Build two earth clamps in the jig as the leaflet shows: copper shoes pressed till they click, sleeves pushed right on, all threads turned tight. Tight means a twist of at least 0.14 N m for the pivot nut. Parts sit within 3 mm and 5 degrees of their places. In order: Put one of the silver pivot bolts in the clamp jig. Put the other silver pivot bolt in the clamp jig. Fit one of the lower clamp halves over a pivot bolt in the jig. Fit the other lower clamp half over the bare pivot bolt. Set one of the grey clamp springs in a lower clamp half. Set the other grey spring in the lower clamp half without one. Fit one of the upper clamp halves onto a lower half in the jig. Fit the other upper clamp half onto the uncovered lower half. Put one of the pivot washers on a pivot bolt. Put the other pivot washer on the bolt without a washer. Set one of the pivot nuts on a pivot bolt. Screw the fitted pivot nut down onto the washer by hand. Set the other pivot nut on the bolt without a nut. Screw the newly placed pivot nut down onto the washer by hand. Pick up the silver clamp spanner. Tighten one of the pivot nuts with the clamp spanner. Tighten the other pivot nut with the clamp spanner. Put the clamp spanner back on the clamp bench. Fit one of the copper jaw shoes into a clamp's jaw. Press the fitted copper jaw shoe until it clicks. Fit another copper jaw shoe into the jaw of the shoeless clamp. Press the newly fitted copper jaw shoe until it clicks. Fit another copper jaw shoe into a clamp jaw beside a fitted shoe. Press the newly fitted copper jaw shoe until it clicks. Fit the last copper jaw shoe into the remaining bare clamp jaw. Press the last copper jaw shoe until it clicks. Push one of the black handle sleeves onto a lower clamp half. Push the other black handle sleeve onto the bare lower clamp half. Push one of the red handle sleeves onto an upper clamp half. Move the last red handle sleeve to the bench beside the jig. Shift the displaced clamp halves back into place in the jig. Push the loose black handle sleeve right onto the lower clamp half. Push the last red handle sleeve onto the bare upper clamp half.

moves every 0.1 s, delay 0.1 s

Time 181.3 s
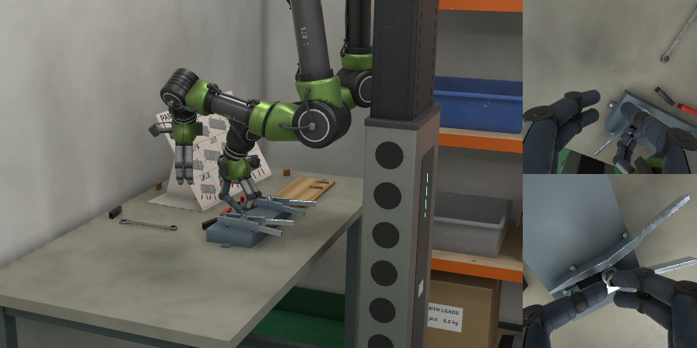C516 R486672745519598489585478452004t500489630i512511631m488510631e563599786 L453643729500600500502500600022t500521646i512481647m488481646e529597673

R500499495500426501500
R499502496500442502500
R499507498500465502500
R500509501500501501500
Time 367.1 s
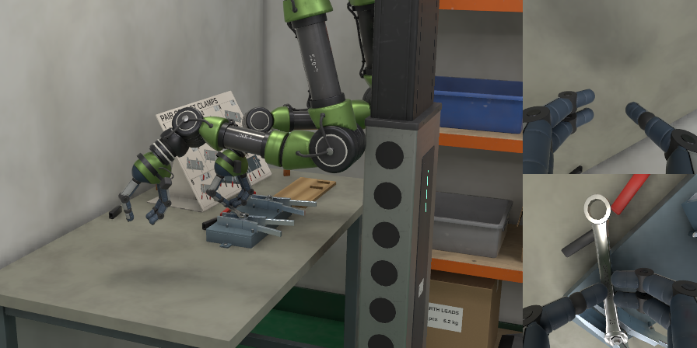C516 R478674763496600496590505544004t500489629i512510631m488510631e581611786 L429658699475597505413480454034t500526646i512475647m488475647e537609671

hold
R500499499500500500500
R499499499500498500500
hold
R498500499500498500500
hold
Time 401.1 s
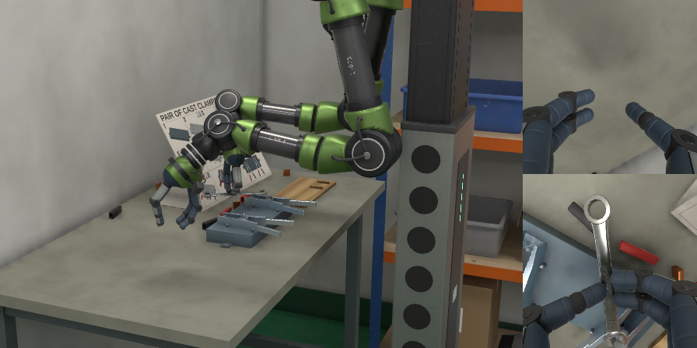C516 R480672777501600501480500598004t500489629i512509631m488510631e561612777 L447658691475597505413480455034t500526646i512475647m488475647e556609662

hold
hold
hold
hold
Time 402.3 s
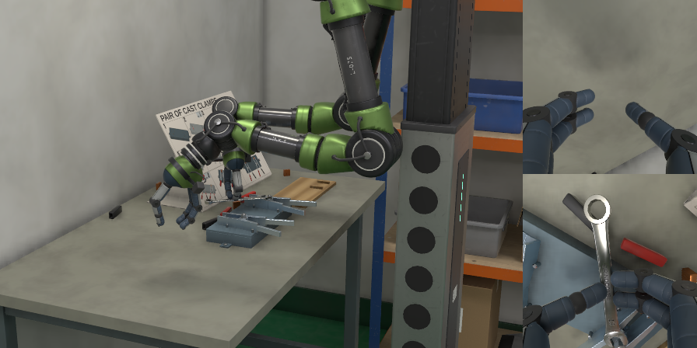C516 R482674778503600493480507598004t500489629i512510631m488510631e560612778 L447658691475597505413480455034t500526646i512475647m488475647e556609662

R507499503
R507499503
R507499503
R506500503
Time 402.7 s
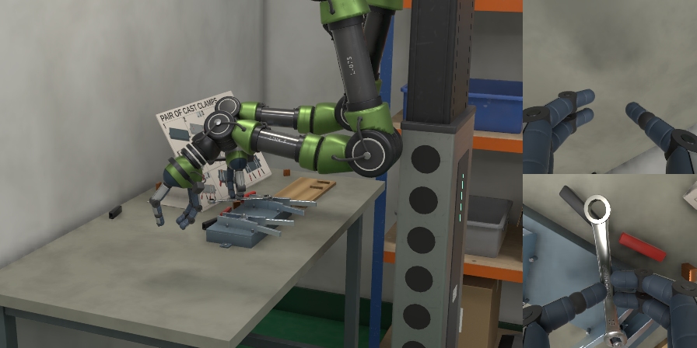C516 R484674779503600493480507598004t500489629i512510631m488510631e562612778 L447658691475597505413480455034t500526646i512475647m488475647e556609662

R505500502
hold
hold
hold
R500499502500503500500
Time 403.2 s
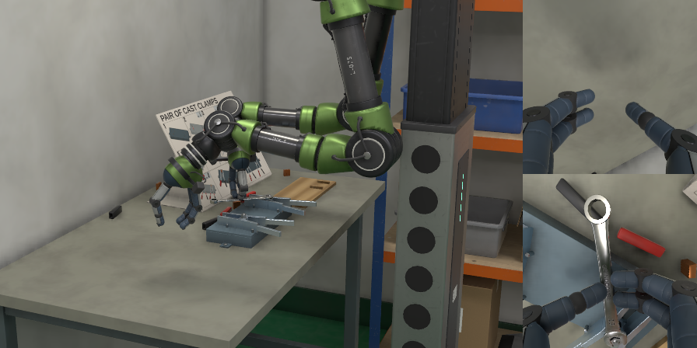C516 R485674779503600493480507598004t500489629i512510631m488510631e563613777 L447658691475597505413480455034t500526646i512475647m488475647e556609662

R500499505500507500500
R500499510500514500500
R500499513500519501500
R500500516500522501500
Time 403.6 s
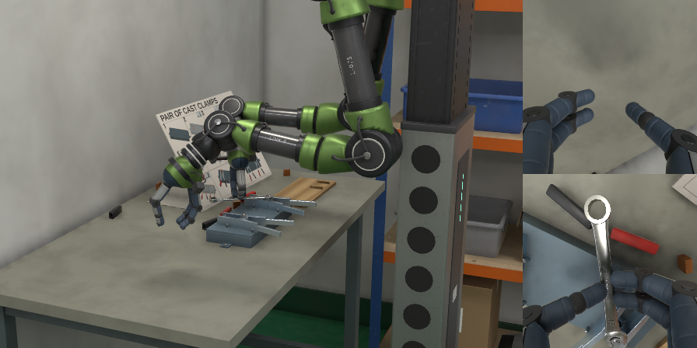C516 R484674782502600493493507599004t500489629i512509631m488510631e564613777 L447658691475597505413480455034t500526646i512475647m488475647e556609662

R501500516500523500500
R502499514501520500500
R502499510501515500500
R502499506
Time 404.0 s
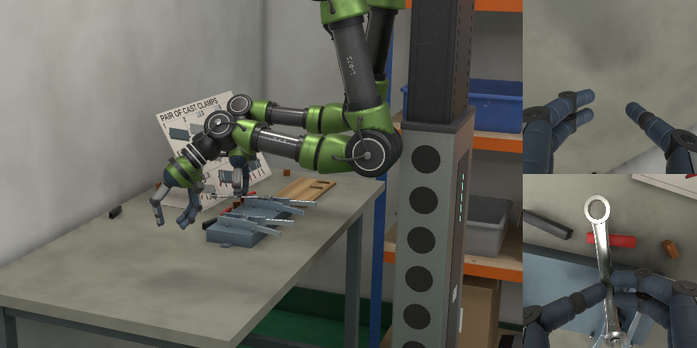C516 R484674787500600493516507598004t500489629i512509631m488510631e568613777 L447658691475597505413480455034t500526646i512475647m488475647e556609662

hold
hold
hold
R501499503500504500500
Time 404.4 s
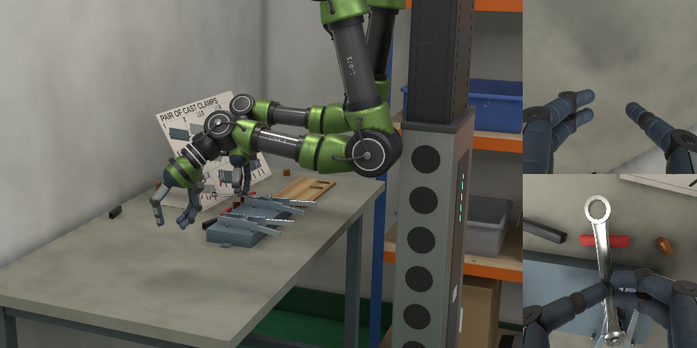C516 R485674787500600493519507598004t500489629i512510631m488510631e568613777 L447658691475597505413480455034t500526646i512475647m488475647e556609662

R502499506500508500500
R504499510500515500500
R505499513500519501500
R505499512500518501500
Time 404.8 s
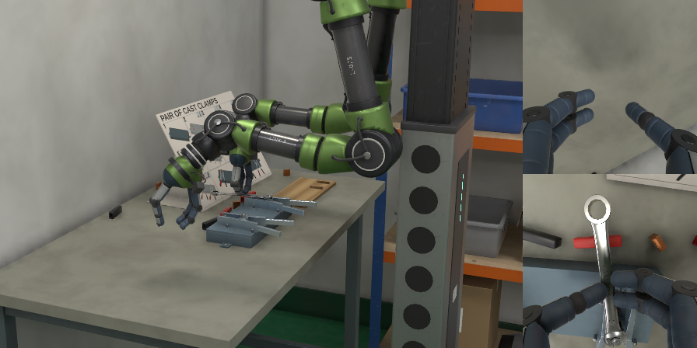C516 R485674790499600493533507594004t500489629i512509631m488510631e571613776 L447658691475597505413480455034t500526646i512475647m488475647e556609662

R505499510500515500500
R504499506501509500500
Rt500522481m500482488
hold
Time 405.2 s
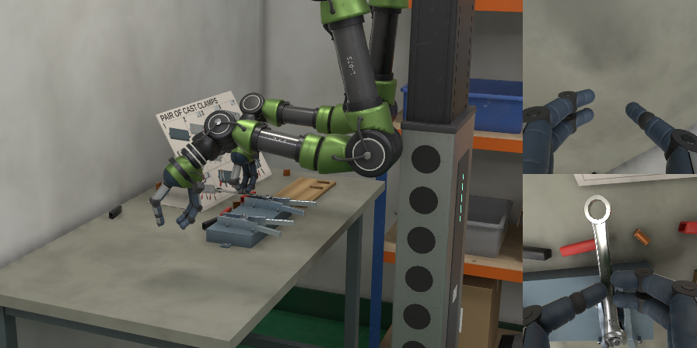C516 R486674793498600493545507589004t500489629i512510631m488510631e573614775 L447658691475597505413480455034t500526646i512475647m488475647e556609662

hold
R502499502500503500500
R504499505500508500500
R506499509500514500500
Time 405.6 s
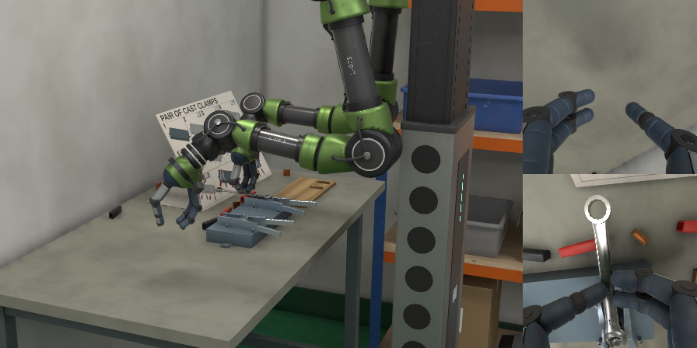C516 R487674793498600493548507588004t500489629i512510631m488510631e574614775 L447658691475597505413480455034t500526646i512475647m488475647e556609662

R508500511500519500500
R509499511500519500500
R508499509500515500500
R505499505500509500500
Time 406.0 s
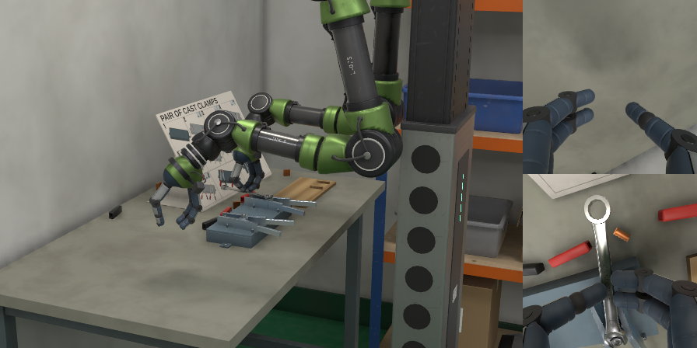C516 R489674797497600494564507576004t500489629i512510631m488510631e578614773 L447658691475597505413480455034t500526646i512475647m488475647e556609662

hold
hold
hold
R503499502501504500500
R505499504501508500500
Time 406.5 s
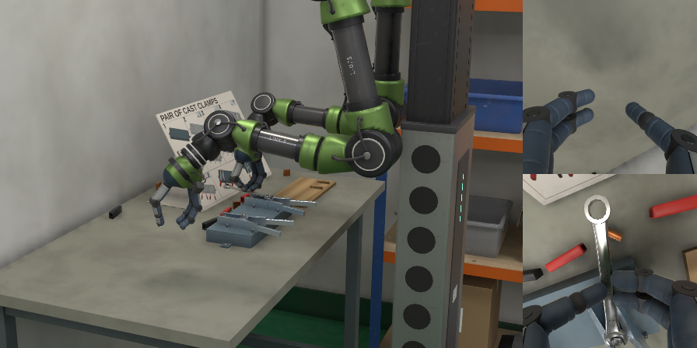C516 R489674797496600494567507574004t500489629i512510631m488510631e579614772 L447658691475597505413480455034t500526646i512475647m488475647e556609662

R509499507500515500500
R511499509500519501500
R511499509500519501500
R510499506501515500500
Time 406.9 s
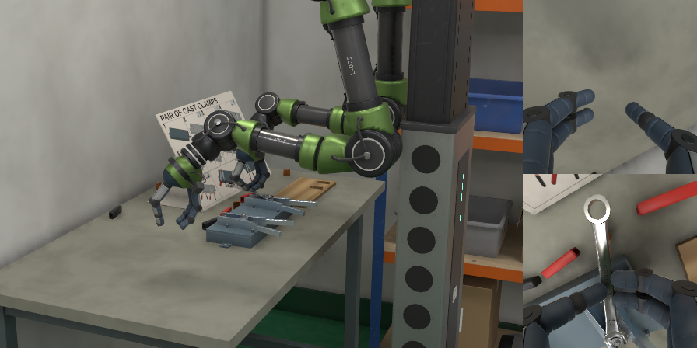C516 R492674799495600495578507562004t500489629i512510631m488510631e583613769 L447658691475597505413480455034t500526646i512475647m488475647e556609662

R506499504501509500500
hold
hold
R502499500
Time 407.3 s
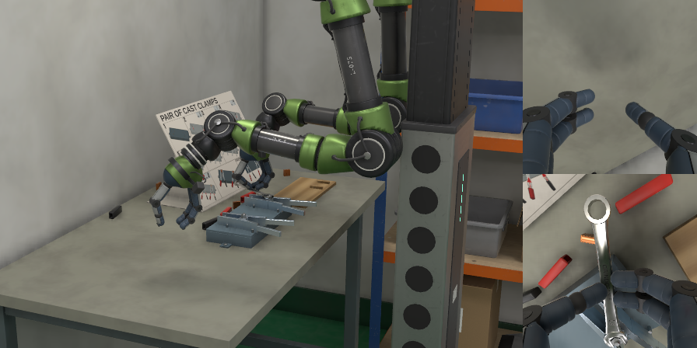C516 R493674801495600496584507553004t500489629i512510631m488510631e585613768 L447658691475597505413480455034t500526646i512475647m488475647e556609662

hold
hold
R504499501500504500500
R506499503500508500500
R510499505500514500500
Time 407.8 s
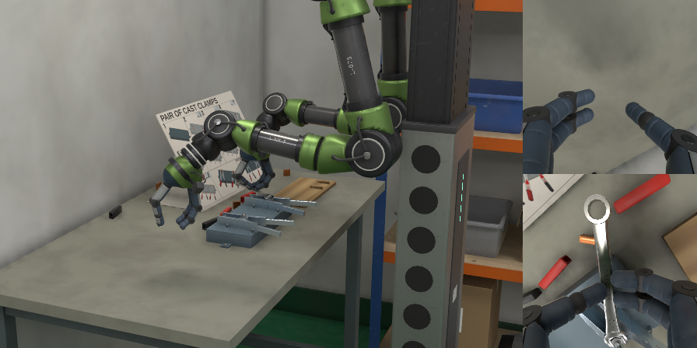C516 R494674801495600496586507550004t500489629i512510631m488510631e586613768 L447658691475597505413480455034t500526646i512475647m488475647e556609662

R513499506500519500500
R514499505500519500500
R512499504500516500500
hold
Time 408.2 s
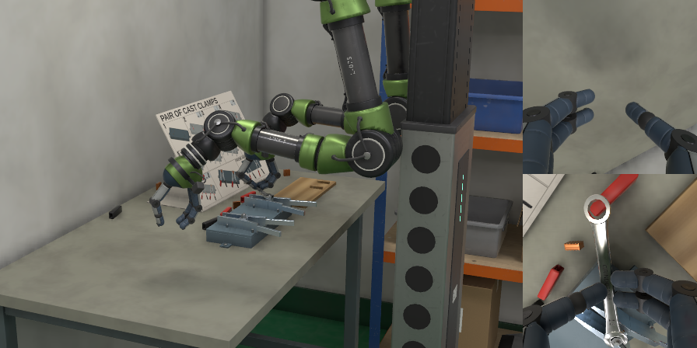C516 R498674803494600497595507531004t500489629i512509631m488510631e590612765 L447658691475597505413480455034t500526646i512475647m488475647e556609662

hold
hold
hold
R504499501500504500500
R507499501500508500500
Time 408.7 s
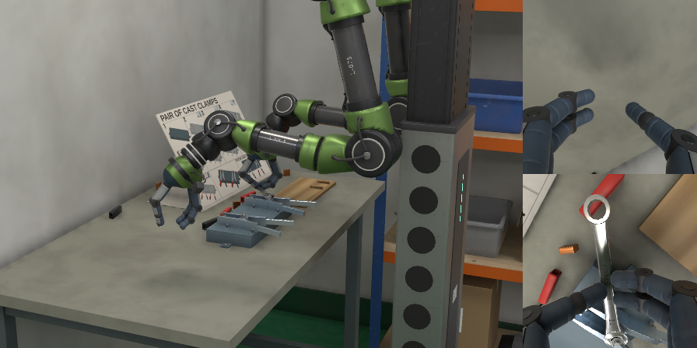C516 R498674803494600497595507529004t500489629i512509631m488510631e592612764 L447658691475597505413480455034t500526646i512475647m488475647e556609662

R512499502501515500500
R515499502501519500500
R515499502500519500500
R512499501500515500500
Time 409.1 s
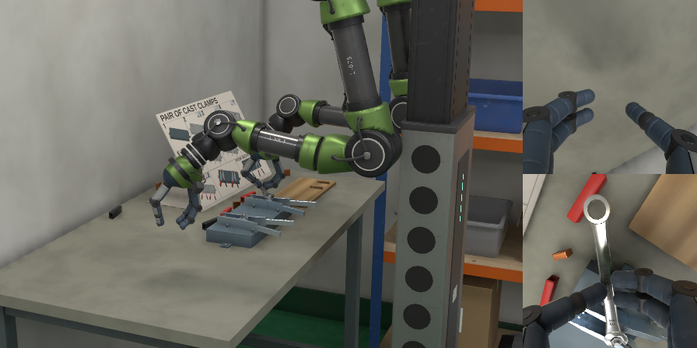C516 R502674804493600499599507511004t500489629i512509631m488510631e596611761 L447658691475597505413480455034t500526646i512475647m488475647e556609662

R508499500500510500500
hold
hold
hold
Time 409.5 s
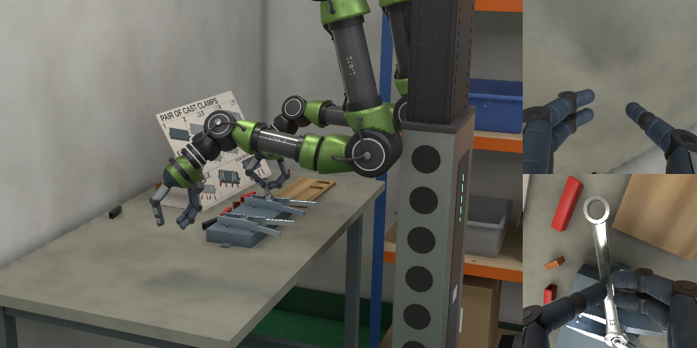C516 R503674804493600499600507503004t500489629i512509631m488510631e598610760 L447658691475597505413480455034t500526646i512475647m488475647e556609662

hold
R501499500500499500500
R499499500500497500500
R498499499500496500500
R498499499500496500500
